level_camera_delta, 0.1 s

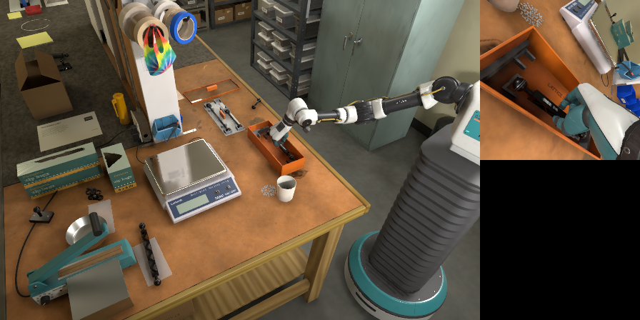R 192 1079 1245, 11 94 31, -88 24 -42, 0, tips 16 38 123, 16 56 124, 7 45 63, -10 43 56, -22 41 50. Base. Camera 1120, 0 69 72, 100 0 0

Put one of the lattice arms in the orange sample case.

R500515499500500500500t501507498i501493498m500499500r500500500l500500500 B500500500
